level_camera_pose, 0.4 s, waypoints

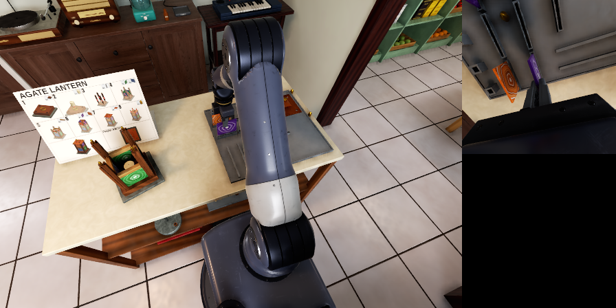R -26 656 583, 0 100 -2, 33 -2 -94, 4. Base. Camera 757, 0 84 55, 100 0 0
R493664396500600498533498406004 B500500500

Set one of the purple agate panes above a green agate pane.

R469640378499600498540499408000
